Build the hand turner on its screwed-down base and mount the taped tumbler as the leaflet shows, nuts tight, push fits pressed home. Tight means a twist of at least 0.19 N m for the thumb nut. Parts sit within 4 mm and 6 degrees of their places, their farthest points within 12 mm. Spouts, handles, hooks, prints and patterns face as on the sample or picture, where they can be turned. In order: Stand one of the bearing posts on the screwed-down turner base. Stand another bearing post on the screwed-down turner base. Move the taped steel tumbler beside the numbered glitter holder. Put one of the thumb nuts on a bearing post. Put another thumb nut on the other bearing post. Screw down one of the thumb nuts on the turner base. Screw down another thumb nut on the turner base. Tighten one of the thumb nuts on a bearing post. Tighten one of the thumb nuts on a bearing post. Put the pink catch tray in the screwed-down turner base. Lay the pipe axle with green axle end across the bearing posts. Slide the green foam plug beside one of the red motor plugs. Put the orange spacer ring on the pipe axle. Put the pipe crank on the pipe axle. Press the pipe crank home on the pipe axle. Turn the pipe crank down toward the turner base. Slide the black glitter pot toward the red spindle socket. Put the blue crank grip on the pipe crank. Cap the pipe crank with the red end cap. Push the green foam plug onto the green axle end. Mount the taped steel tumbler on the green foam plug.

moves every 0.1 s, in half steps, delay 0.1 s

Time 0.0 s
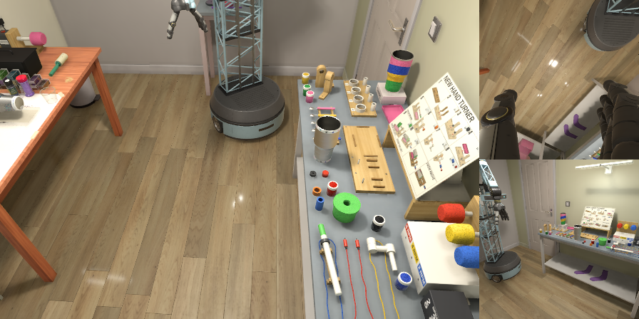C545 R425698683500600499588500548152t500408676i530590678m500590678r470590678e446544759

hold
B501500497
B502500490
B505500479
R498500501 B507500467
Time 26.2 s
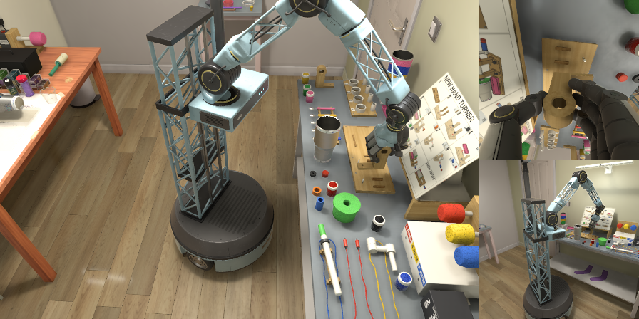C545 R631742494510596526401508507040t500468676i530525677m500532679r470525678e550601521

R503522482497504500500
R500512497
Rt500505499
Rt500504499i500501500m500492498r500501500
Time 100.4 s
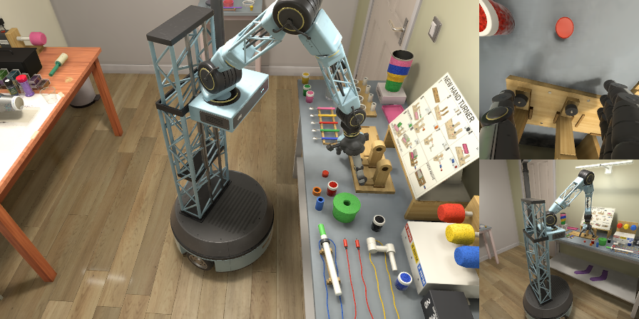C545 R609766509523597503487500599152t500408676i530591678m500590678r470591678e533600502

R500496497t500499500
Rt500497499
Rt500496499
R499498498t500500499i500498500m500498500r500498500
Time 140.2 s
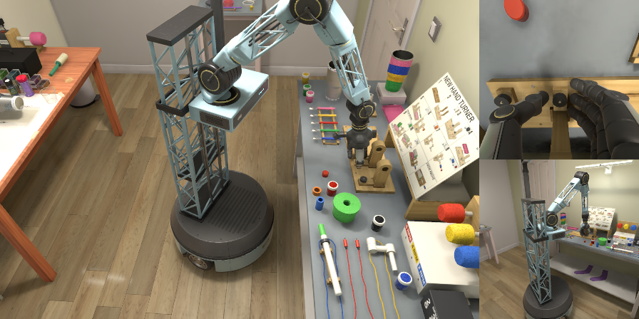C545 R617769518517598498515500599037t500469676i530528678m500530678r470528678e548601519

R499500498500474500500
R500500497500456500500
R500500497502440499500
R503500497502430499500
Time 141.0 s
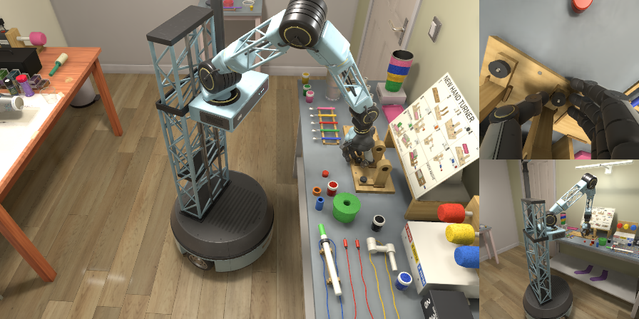C545 R617769518514599509444500583037t500469676i530528678m500529678r470528678e537612490

hold
hold
hold
R500500500
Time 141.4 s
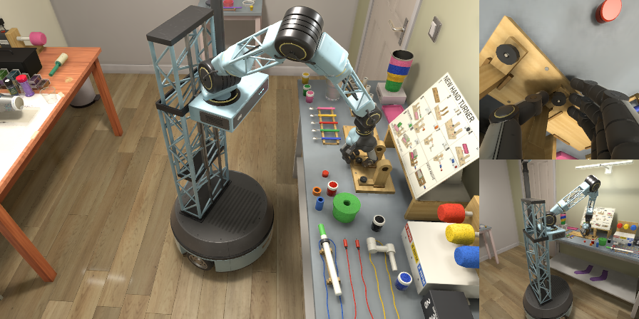C545 R617769518513598512434500575037t500469676i530528678m500529678r470528678e536614488

hold
Rt500502500i500497500m500498500r500497500
R501500502t500505500i500494500m500495500r500494500
hold
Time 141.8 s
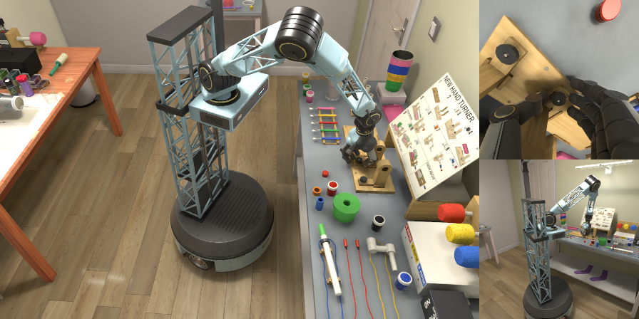C545 R618769518513598512434500575034t500470676i530526678m500527678r470526678e536614488

Rt500505500i500494500m500495500r500494500
Rt500505500i500494500m500495500r500494500
Rt500499500i500494500m500494500r500494500
Rt500499500i500494500r500494500
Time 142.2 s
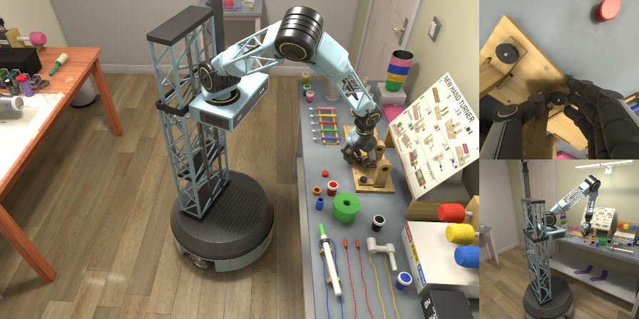C545 R618769518513598512434500575029t500473676i530519678m500525679r470519678e536614488

Ri500494500m500493500r500494500
R502502499498500501500i500495500m500493499
R502502499498502501500m500492499
R502504499500508500500t500502500i500499500m500497499
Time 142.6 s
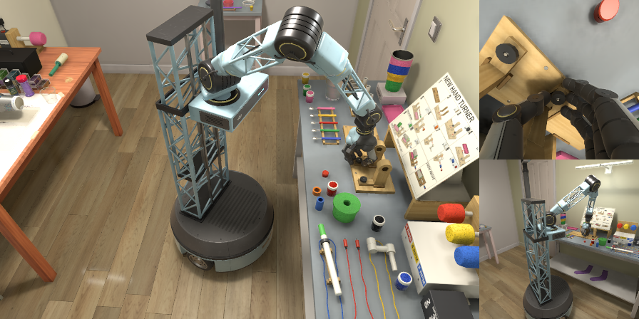C545 R617769518512599511434499575028t500472676i530513678m500523679r470513678e536614488

R502504499500518500500t500513496i500494498m500491497r500494498
R502504499499528498500t500524491i500489495m500485495r500489495
R501504502499538498500t500529486i500486493m500481493r500486493
R500504503499546498500t500527488i500490495m500479493r500490495
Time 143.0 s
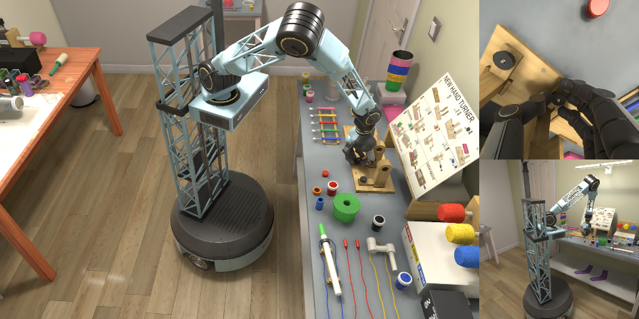C545 R617769518514599510448499585025t500477675i530504674m500525679r470504674e538611492

R500504503499554498500t500526488i500494497m500477492r500493497
R498502504497558500500i500497500m500476492r500497500
R497502505497558500500t500523490m500475492
R497502505497558500500m500476492
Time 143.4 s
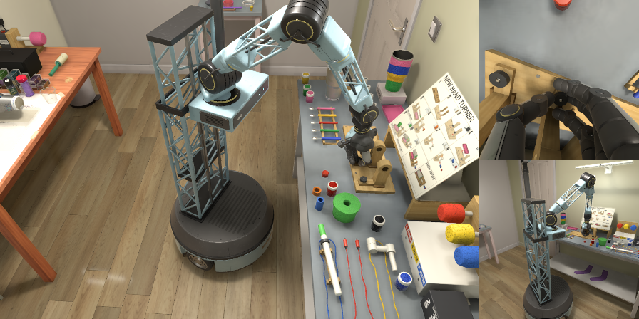C545 R618769517516599504482499598021t500480674i530498672m500524679r470498672e542605504

R497502505497556500500r500499500
R497502505497550500500
R499500506499532498500
R504500505t500521491i500499500m500475492r500499500
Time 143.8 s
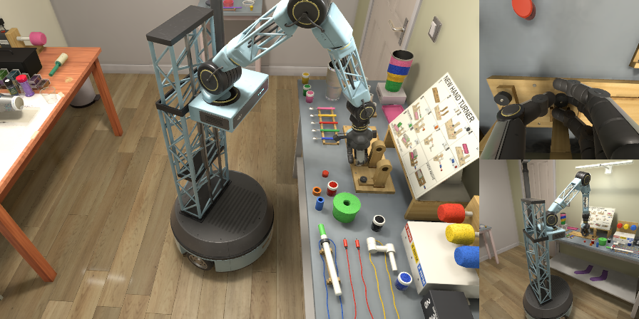C545 R617769518517599498514499599019t500481674i530498672m500524679r470497672e547601516

hold
Rt500519492
Rt500518492m500479493r500501500
Rt500509497m500489497
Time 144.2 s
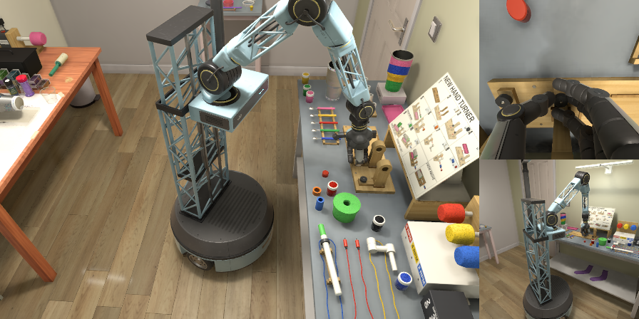C545 R617769518517598498514499599020t500481674i530497672m500524679r470497672e547601517

Rt500501500m500501500r500501500
Rt500500499i500501500
Rt500500499i500502500m500501500r500501500
Rm500501500
Rt500500499i500503500m500502499r500502500
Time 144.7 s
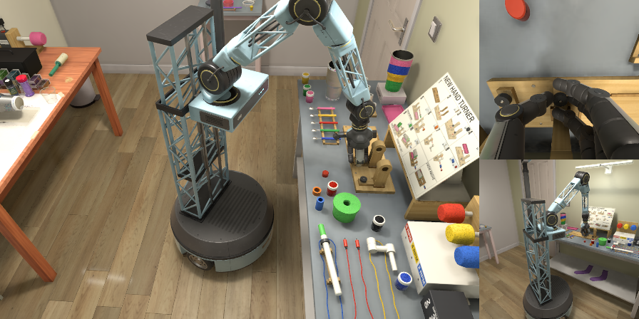C545 R617769518517598498515500599025t500478675i530498672m500526679r470498672e547601518

Rt500496499i500507501m500505499r500507501
Rt500490500i500518504m500507499r500518504
Rt500485501i500522505r500525505
Rt500489502i500522504m500503500r500523504
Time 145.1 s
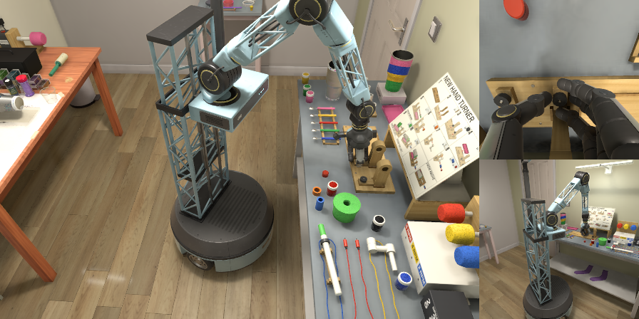C545 R617769518517598498515500599038t500471674i530513675m500532678r470513675e548601518

Rt500495501i500515502m500499500
Rt500501501i500509501m500498500r500508501
Rm500497500
Rt500504501m500497500
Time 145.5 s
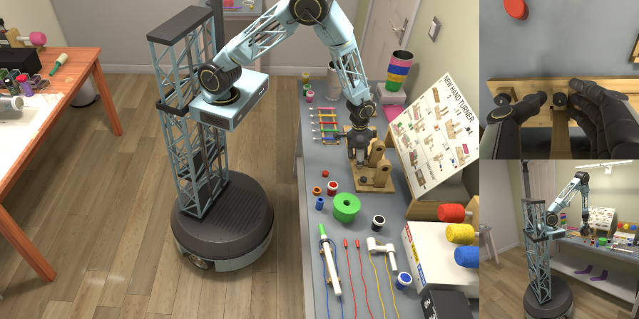C545 R617769518517598498515500599041t500466676i530527678m500531678r470528678e548601518

Rt500503500
hold
R500500500500494500500
R500500500500484500500
